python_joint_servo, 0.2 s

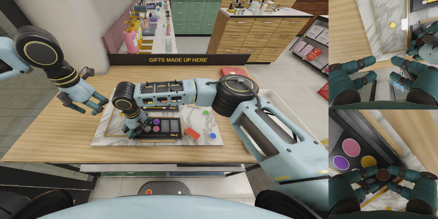R joints 88 -4 -94 87 87 -87 -44, 368 114 22, 2 -2 -100, -71 70 -3, 16, tips 19 -17 110, 19 16 110, -19 15 110, -19 -15 110. L joints 136 69 -119 125 110 -93 131, 373 262 157, 0 0 -100, -20 -98 0, 26, tips 19 21 109, 19 -21 109, -19 -21 109, -19 21 109. Torso joints 648. Base. Head 0 52. Camera 128 2 481, 61 0 -79, 0 -100 0
right.servo_j([1.535, -0.077, -1.639, 1.516, 1.520, -1.523, -0.763])
right.gripper.move(0.016)
right.move_thumb(0.019, -0.017, 0.110)
right.move_index(0.019, 0.016, 0.110)
right.move_middle(-0.019, 0.015, 0.110)
right.move_ring(-0.019, -0.015, 0.110)
left.servo_j([2.368, 1.210, -2.080, 2.184, 1.921, -1.623, 2.281])
left.gripper.move(0.026)
left.move_thumb(0.019, 0.021, 0.109)
left.move_index(0.019, -0.021, 0.109)
left.move_middle(-0.019, -0.021, 0.109)
left.move_ring(-0.019, 0.021, 0.109)
torso.move(0.648)
base.move(0.000, 0.000, 0.000)
head.move(-0.001, 0.909)

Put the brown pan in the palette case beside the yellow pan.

right.servo_j([1.550, -0.068, -1.621, 1.528, 1.534, -1.541, -0.761])
right.gripper.move(0.033)
right.move_thumb(0.019, -0.025, 0.110)
right.move_index(0.019, 0.025, 0.109)
right.move_middle(-0.019, 0.025, 0.110)
right.move_ring(-0.019, -0.025, 0.109)
